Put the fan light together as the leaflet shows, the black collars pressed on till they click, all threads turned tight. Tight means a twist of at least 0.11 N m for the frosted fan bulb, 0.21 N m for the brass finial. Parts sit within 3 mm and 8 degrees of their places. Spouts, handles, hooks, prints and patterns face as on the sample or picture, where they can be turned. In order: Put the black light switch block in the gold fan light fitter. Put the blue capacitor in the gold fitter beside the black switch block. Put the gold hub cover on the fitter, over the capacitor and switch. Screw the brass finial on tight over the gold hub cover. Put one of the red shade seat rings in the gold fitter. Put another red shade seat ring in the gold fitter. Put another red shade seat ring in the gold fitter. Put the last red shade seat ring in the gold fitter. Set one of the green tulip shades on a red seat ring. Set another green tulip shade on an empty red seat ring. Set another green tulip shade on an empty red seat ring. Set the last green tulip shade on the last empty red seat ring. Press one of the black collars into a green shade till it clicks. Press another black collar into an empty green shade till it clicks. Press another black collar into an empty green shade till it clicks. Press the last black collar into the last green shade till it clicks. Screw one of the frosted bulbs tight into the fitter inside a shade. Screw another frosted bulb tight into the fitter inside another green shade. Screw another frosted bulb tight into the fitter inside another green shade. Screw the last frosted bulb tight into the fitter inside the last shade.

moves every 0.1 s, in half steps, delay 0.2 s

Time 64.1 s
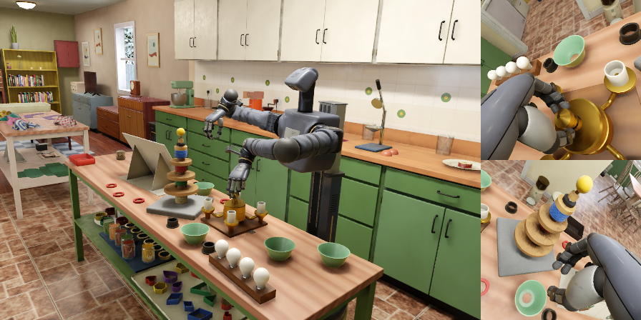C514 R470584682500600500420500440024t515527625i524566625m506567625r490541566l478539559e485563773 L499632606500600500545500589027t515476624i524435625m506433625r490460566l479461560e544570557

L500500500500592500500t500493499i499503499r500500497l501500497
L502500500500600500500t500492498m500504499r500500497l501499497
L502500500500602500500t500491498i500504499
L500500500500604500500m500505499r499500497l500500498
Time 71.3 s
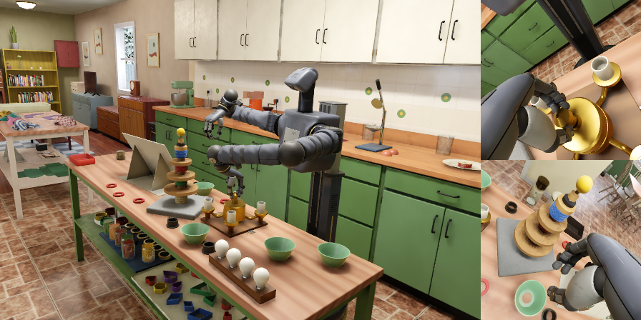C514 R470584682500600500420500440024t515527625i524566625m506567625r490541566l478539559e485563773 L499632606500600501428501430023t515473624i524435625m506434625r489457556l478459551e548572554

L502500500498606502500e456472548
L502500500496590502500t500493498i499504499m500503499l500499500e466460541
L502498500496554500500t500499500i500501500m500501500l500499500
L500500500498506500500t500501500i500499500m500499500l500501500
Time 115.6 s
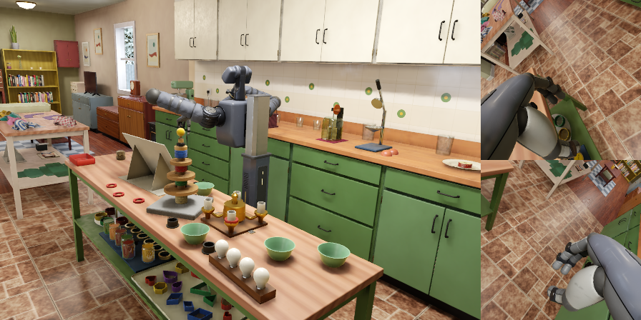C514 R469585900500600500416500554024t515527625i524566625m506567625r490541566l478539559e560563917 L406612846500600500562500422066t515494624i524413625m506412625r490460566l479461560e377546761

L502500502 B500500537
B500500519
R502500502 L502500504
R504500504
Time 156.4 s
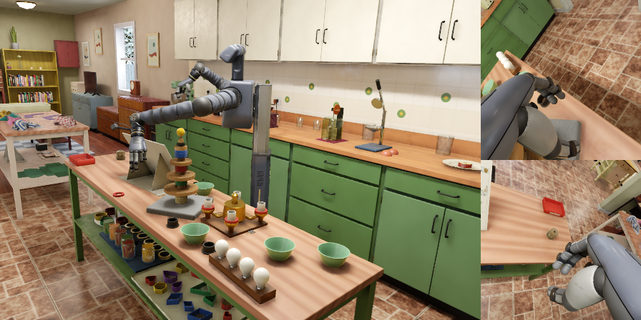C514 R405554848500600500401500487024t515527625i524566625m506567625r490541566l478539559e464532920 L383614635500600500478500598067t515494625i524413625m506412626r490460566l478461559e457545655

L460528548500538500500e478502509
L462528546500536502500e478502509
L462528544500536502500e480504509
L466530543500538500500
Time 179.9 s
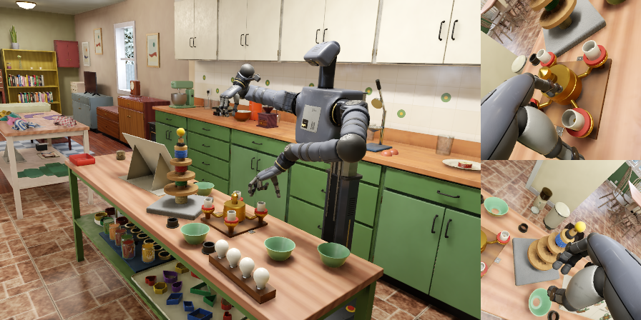C514 R489554669500600500421500439024t515527625i524566625m506567625r490541566l478539559e503533761 L533630604500600501599500489096t515511623i524398626m506396625r490460566l479461560e594561533

L561514416498464500500
L559516416498464500500
L559518414500464500500e590472500
L559518414500464500500
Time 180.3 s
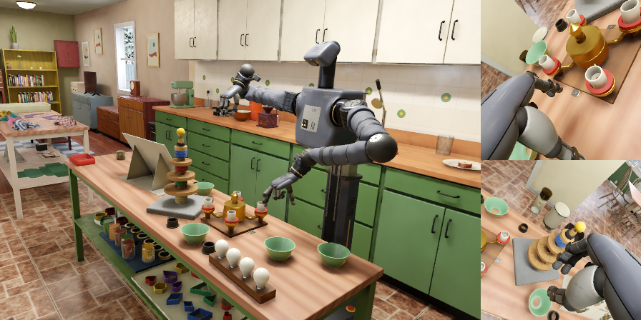C514 R489554669500600500421500439024t515527625i524566625m506567625r490541566l478539559e503533761 L546633585500600500599500515096t515511623i524398626m506396625r490460566l479461560e616559529

L557518414500464500500
L557518414500466498500
L559518414500466498500
L559518416500464500500
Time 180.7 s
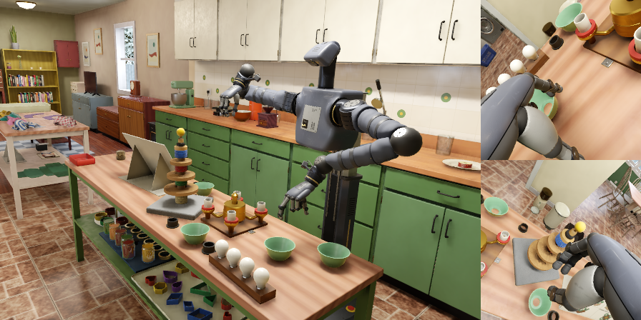C514 R489554669500600500421500439024t515527625i524566625m506567625r490541566l478539559e503533761 L558637567500600501591500541096t515511623i524398626m506396625r490460566l479461560e636553530

L561520416498464500500
L561518416498464500500
L561516420500464500500
L561516424500466500500
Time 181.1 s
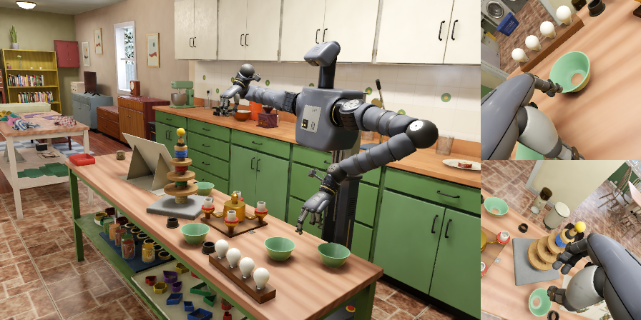C514 R489554669500600500421500439024t515527625i524566625m506567625r490541566l478539559e503533761 L571641549500600500577500563096t515511623i524398626m506396625r490460566l479461560e649547534

L555514436500472500500
L546512448500476500500
L533510465500482498500
L523508477498488498500
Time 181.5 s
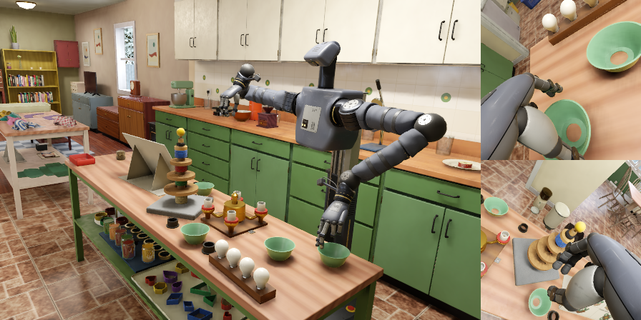C514 R489554669500600500421500439024t515527625i524566625m506567625r490541566l478539559e503533761 L583644534499600501561500579096t515511623i524398626m506396625r490460566l479461560e657542538

L512506490
hold
L500500500500500500500
hold
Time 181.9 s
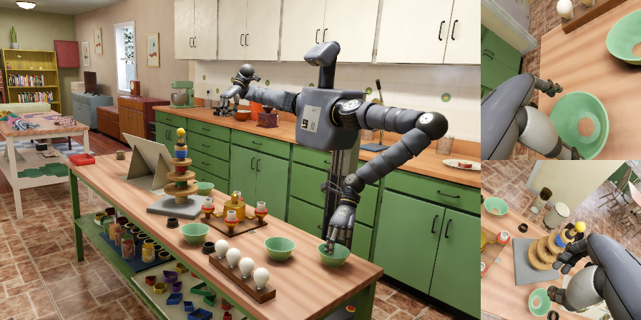C514 R489554669500600500421500439024t515527625i524566625m506567625r490541566l478539559e503533761 L588645529500600500555500584096t515511623i524398626m506396625r490460566l479461560e658541538

hold
Lt500503499i499493497m500498499r500500501
Lt500511495i499485493m500491496r500499514l500501506
Lt500519489i498478487m499485492r497475542l499493528
Lt499520486i498478485m498483489r496434544l494461544
Lt500514488i498485488m498484488r495413519l489421522
Li499493493m499488491r501437495l491423492
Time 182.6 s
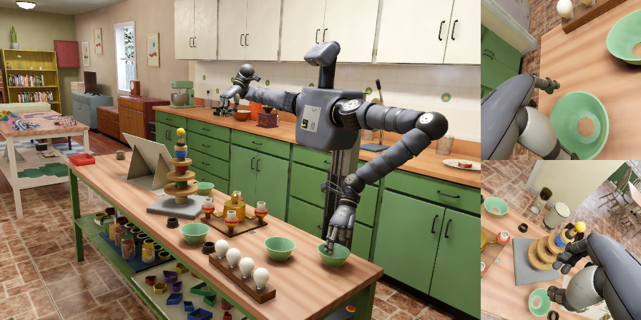C514 R489554669500600500421500439024t515527625i524566625m506567625r490541566l478539559e503533761 L588645529500600500555500584096t515522618i523385620m506387621r489457587l478463571e658541538

hold
Li500499498r502492495l500487487
L498502502t500497503i500506505m500505504r500503504l503505505
L498512506t500489509i500513510m500513510r500511509l502505505
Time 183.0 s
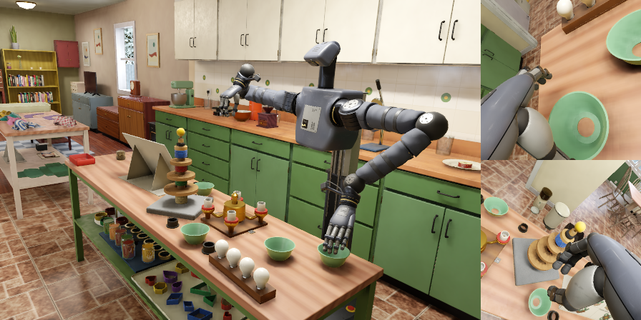C514 R489554669500600500421500439024t515527625i524566625m506567625r490541566l478539559e503533761 L587645529500600500555500584096t515536607i521371608m504370609r487372606l469378588e658541538

L496524508t500489509r500511509l502505505
L498536506t500491506i500506504m500505504r500506504l500503503
L498540504t500499501m500500499r500502502l500501501
L500536502t500503498i500501501m500500499
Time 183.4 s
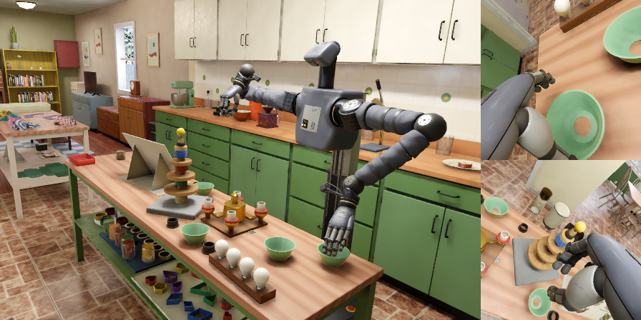C514 R489554669500600500421500439024t515527625i524566625m506567625r490541566l478539559e503533761 L587648530500600500555500584096t515527614i521381616m504380617r488380613l472384593e656543537

L500524500t500502499m500502502
L500512500t500498501m500502502
Lt500499501m500499500
Lt500496502i500502501m500501500
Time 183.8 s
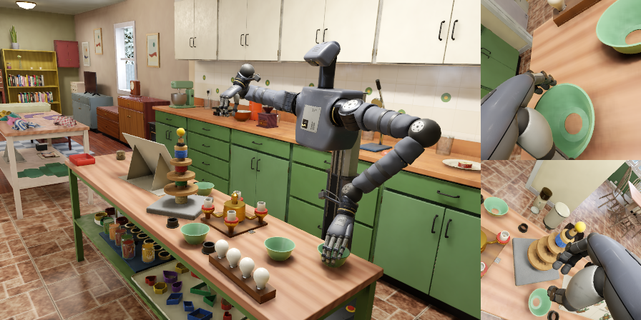C514 R489554669500600500421500439024t515527625i524566625m506567625r490541566l478539559e503533761 L587655531500600500555500584096t515526615i521383618m504382617r488382615l472385595e652547535

Lt500498501i500505503m500504503r500506503l500504503
Lt500495503r500507504l500505504
Li501505503m500505503r500506503l500505504
Lt500497502i501505503m500505503r500505503l500505503
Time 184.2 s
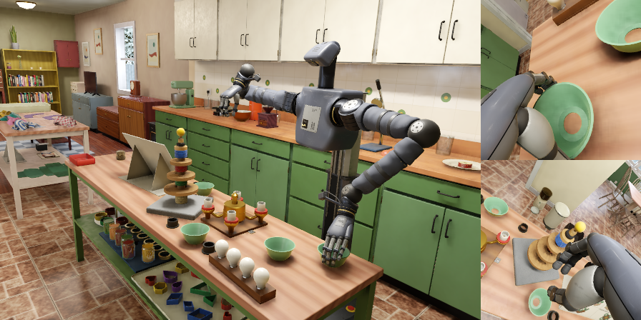C514 R489554669500600500421500439024t515527625i524566625m506567625r490541566l478539559e503533761 L587656531500600500555500584096t515523617i521386619m504383619r488383616l472387596e651547535

Lt500498501i500505503m500505503r500505503l500504503
Lt500496502i500499500m500505503r500505502l500505504
Lt500499501i500499499m500505502r500506501
Lm500506501r500505500
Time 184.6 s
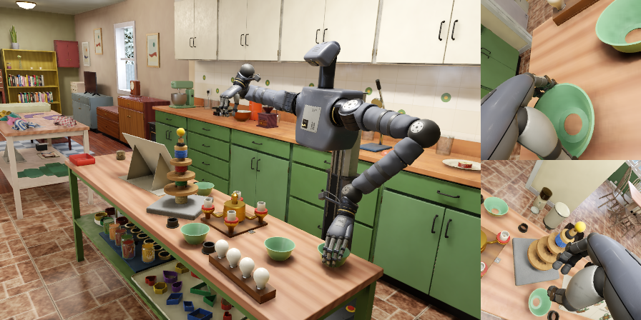C514 R489554669500600500421500439024t515527625i524566625m506567625r490541566l478539559e503533761 L587655531500600500555500584096t515520619i521390622m504390623r488391621l472393600e651547535

Lt501498500m500505500r500505500
Lm500505500r500505500
Lm500505500r500505500
Lm500505500r500505500
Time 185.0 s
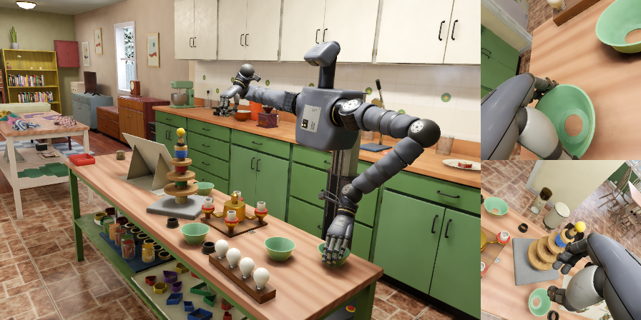C514 R489554669500600500421500439024t515527625i524566625m506567625r490541566l478539559e503533761 L587655531500600500555500584096t515520619i521388622m504397625r488398622l472397603e651547535

Lt500499500m500505500r500505500
Lm500505500r500505500l500497498
Lm500505500r500505500
Lt499500500m500505500r500505500
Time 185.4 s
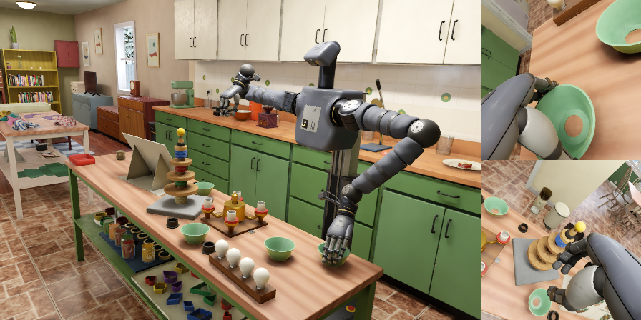C514 R489554669500600500421500439024t515527625i524566625m506567625r490541566l478539559e503533761 L587655531500600500555500584096t515520619i521389622m504403625r488405622l472397603e651547535

Lt500499500i500503501m499500500r500497500l500498499
Lt500494502i500507503
Lt500493503i500505502
Lt500495502m500501500l500502501
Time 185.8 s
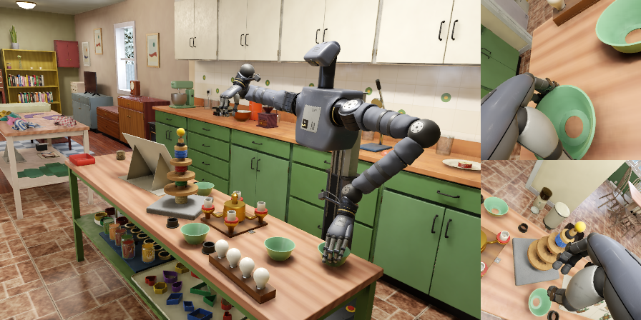C514 R489554669500600500421500439024t515527625i524566625m506567625r490541566l478539559e503533761 L587655531500600500555500584096t515522618i521391623m504407625r488409622l472394601e651547535

Li500505502
hold
Ll500498499
L500500500
L500490500
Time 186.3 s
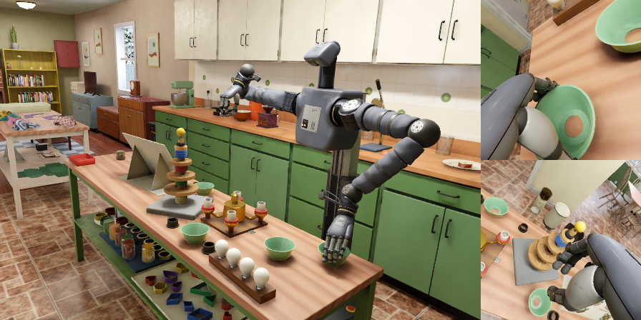C514 R489554669500600500421500439024t515527625i524566625m506567625r490541566l478539559e503533761 L587655531500600500555500584096t515519619i521391623m504406625r488405622l472395601e651547535

L498478502l500502501
L488468510500504500500
L479466525500508500500
L462466546500514500500l500499499
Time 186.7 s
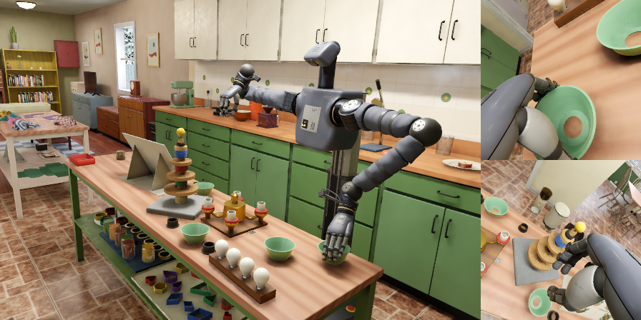C514 R489554669500600500421500439024t515527625i524566625m506567625r490541566l478539559e503533761 L586652531500600500555500584096t515519619i521392623m504406625r488405622l472394601e653546536

L446466560500518500500
L437468571500522500500
L435468575500524500500
L435468577500528500500
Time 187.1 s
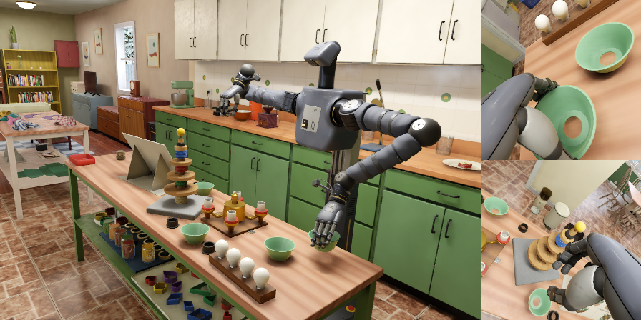C514 R489554669500600500421500439024t515527625i524566625m506567625r490541566l478539559e503533761 L577645542500600500564500577096t515519619i521392623m504406625r488405622l471394601e652546535

L435468575502530500500e447520484
L435466575502532500500e441516484
L435464573500534502500e439516486
L439466572500534500500e437518488
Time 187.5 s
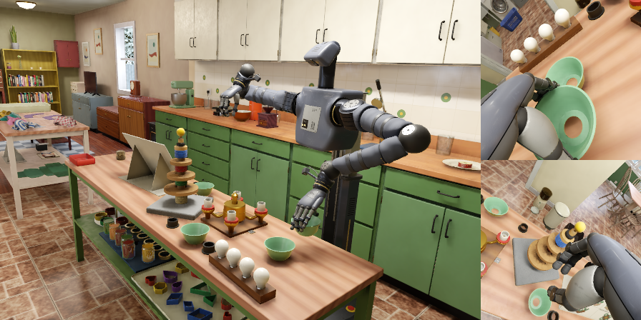C514 R489554669500600500421500439024t515527625i524566625m506567625r490541566l478539559e503533761 L563638557500600500578500562096t515519619i521392623m504406625r488405622l471394601e643551532

L441464570500536500500e436512491
L443466568500536500500i499504501l500499500e432508493
L445470564500536500500e434506495
L448472562502536500500e436504499
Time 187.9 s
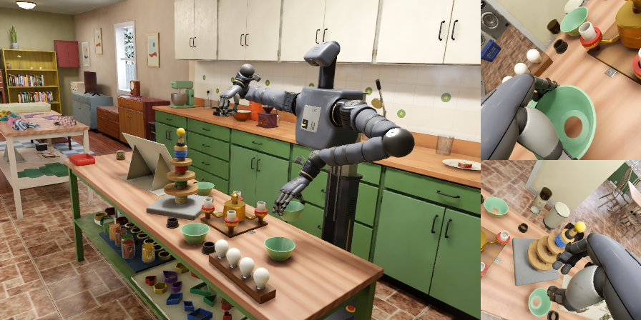C514 R489554669500600500421500439024t515527625i524566625m506567625r490541566l478539559e503533761 L550631573500600500592500540096t515519619i521392623m504406625r488405622l471394600e629554529

L450476562502536502500l501502501e436500501
L454484564500534502500e430500503
L456490562500534500500
L458496560500536500500
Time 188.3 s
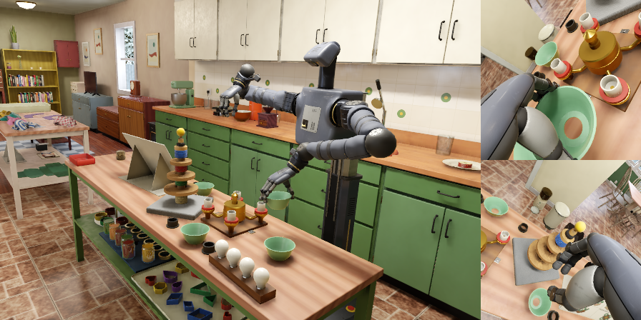C514 R489554669500600500421500439024t515527625i524566625m506567625r490541566l478539559e503533761 L539626586500600500599500514096t516519619i521392623m504406625r488405622l472394601e615555528

L460500558500534500500i500503501l500499499
L468504549500528502500
L476506539502524502500
L485506527502518500500
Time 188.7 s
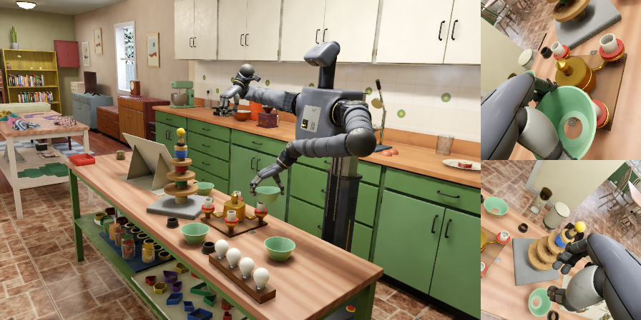C514 R489554669500600500421500439024t515527625i524566625m506567625r490541566l478539559e503533761 L530625599500600500599500489096t516519619i521392623m504406625r488405622l472394601e600555530

L491504516500510500500
L496502508500504500500
hold
hold
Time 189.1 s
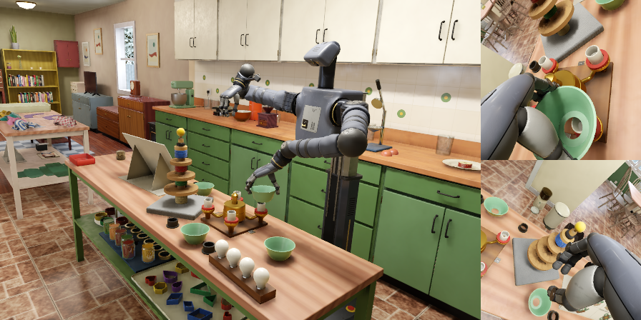C514 R489554669500600500421500439024t515527625i524566625m506567625r490541566l478539559e503533761 L527626604500600500597500478096t516519619i521392623m504406625r488405622l472394600e593556532

hold
L500500500
L500502500
L498506502502500502500
L496508504504500504500
L496508504504500504500
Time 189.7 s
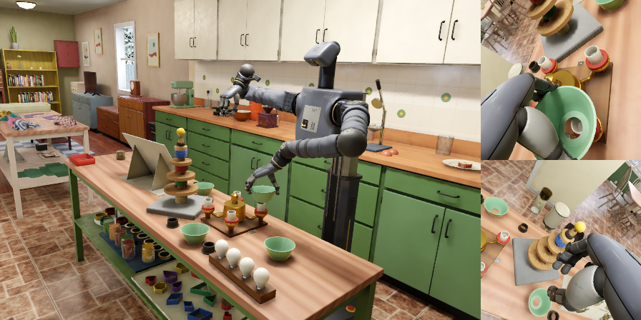C514 R489554669500600500421500439024t515527625i524566625m506567625r490541566l478539559e503533761 L527627604500600500597500478096t516519619i521392623m504406625r488405622l472394600e593557532

L498508502504500502500
L498510502504500502500
L498510502t498496501l500499500
L498510502502500502500e498500500
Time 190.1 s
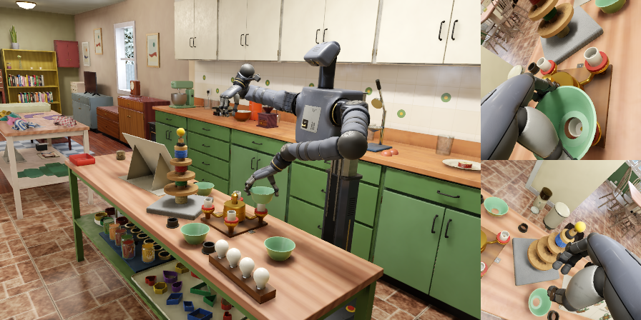C514 R489554669500600500421500439024t515527625i524566625m506567625r490541566l478539559e503533761 L526629605498600503597503478096t516519619i521392623m504406625r488405622l472394600e594559532

L500510502e496500502
L500510500t500496501l500502501e498504502
L500510500
L500510500
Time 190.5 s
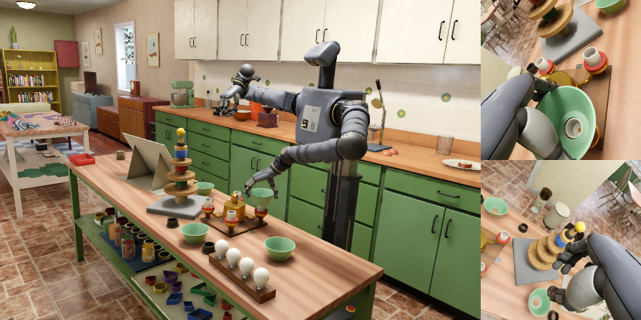C514 R489554669500600500421500439024t515527625i524566625m506567625r490541566l478539559e503533761 L526631605497600505597504478096t514519618i521392623m504406625r488405622l472393600e594559533

L500510500t501496502l500499499
L500510500
L500510500
L500510500
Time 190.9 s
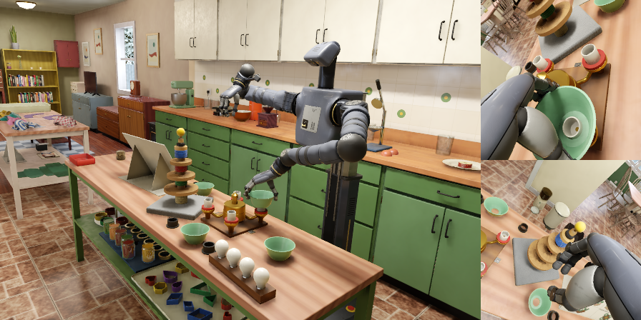C514 R489554669500600500421500439024t515527625i524566625m506567625r490541566l478539559e503533761 L526633605497600505597504478096t515519618i521392623m504406625r488405622l472394601e594561533

L500510500
L500510500
L500510500
L500510500t499496501
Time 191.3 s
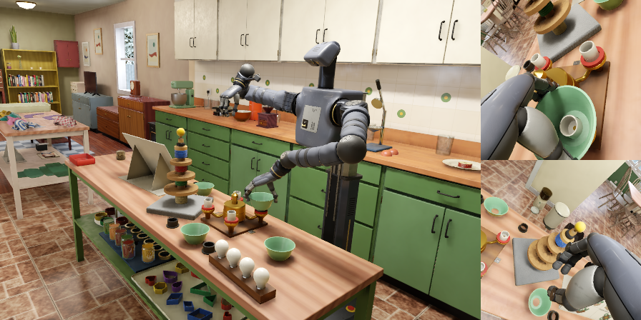C514 R489554669500600500421500439024t515527625i524566625m506567625r490541566l478539559e503533761 L526636605497600505597504478096t516519619i521392623m504406625r488405622l472393600e594562533

L500508500
hold
hold
Lt499497501
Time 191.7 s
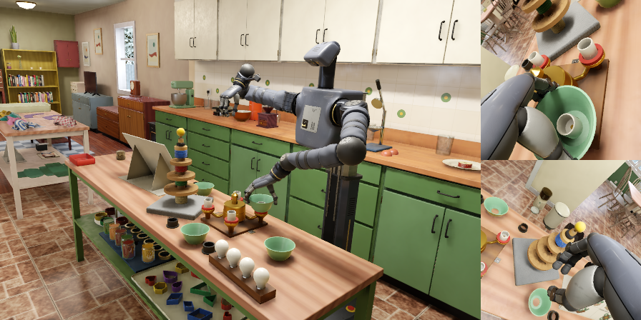C514 R489554669500600500421500439024t515527625i524566625m506567625r490541566l478539559e503533761 L526638605497600505597504478096t516519619i521392623m504406625r488405622l472393600e594564534

Lt500499500i500501500m500501500
Lt500501500i500499500m500499500r500499500l500499499
Lt500502500i500497499m500497500r500497500l500498498
Lt500502499i500496498m500496500r500496500l500496498
Lt500503498i500495497m500495500r500495500l500495497
Lt499507495i500492494m500485497r500486497l500495497
Lt498508494i500491493m500482494r500483494l500498498
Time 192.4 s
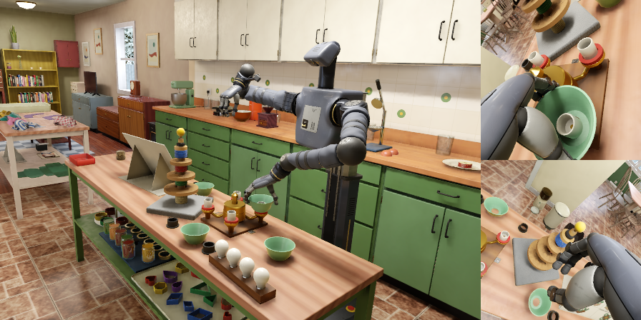C514 R489554669500600500421500439024t515527625i524566625m506567625r490541566l478539559e503533761 L526638605497600505597504478096t515522618i521390622m504403625r488403622l472391598e594564534

Lt499504496i500496496r500486495
Lt501498501i500500499
Lt501495504i500502501r500498499
Li500501501
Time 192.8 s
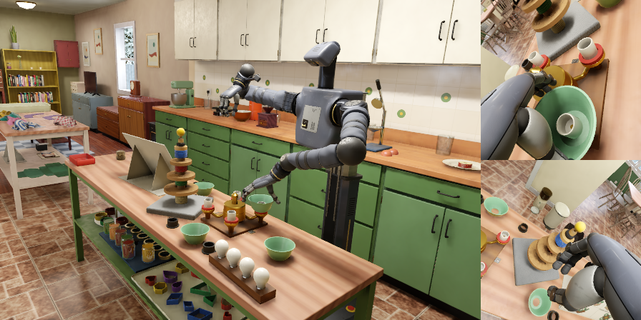C514 R489554669500600500421500439024t515527625i524566625m506567625r490541566l478539559e503533761 L526638605497600505597504478096t514531611i521382617m503385620r488385617l472387596e594564534

Lt502496502
Lt501496502
hold
L500498500t499499501
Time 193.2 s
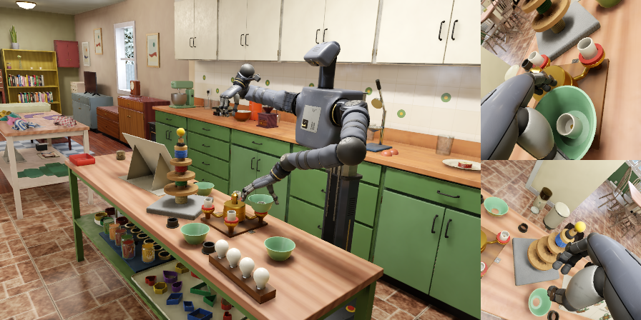C514 R489554669500600500421500439024t515527625i524566625m506567625r490541566l478539559e503533761 L526638605497600505597504478096t516524616i521384618m503384619r488383616l472387595e594564534

Lt501500500
L500498500t499500500
L500496500
L500486500
L500476500t500501500i500499500m501499500r500499499l500499499
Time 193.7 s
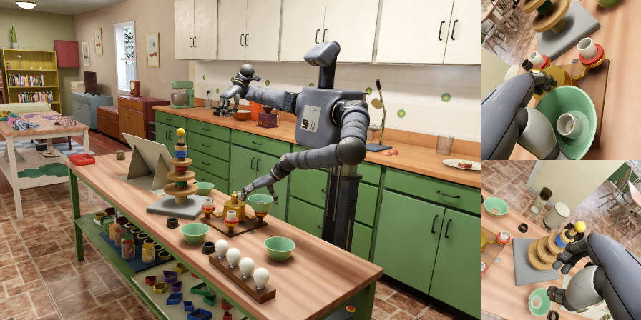C514 R489554669500600500421500439024t515527625i524566625m506567625r490541566l478539559e503533761 L526638605497600505597504478096t516523617i521384618m503384619r488383616l472387595e594564534

L502466498500498500500m501499499
L504464492500494500500
L505476474498484498500
L506492454498476498500
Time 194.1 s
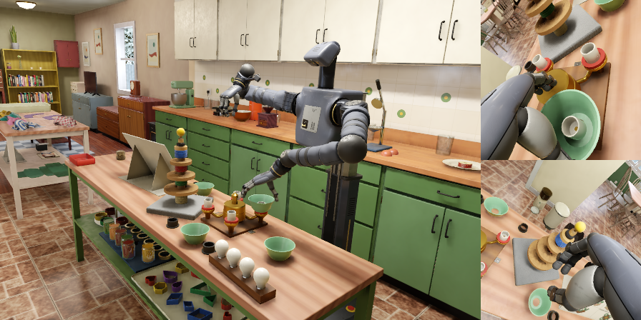C514 R489554669500600500421500439024t515527625i524566625m506567625r490541566l478539559e503533761 L526633605497600505598504478096t515523617i521383618m504383619r488383615l471386595e594561533

L509506436500470500500e544494488
L513514423500466500500e548494490
L515518415498462498500
L516522409498462498500
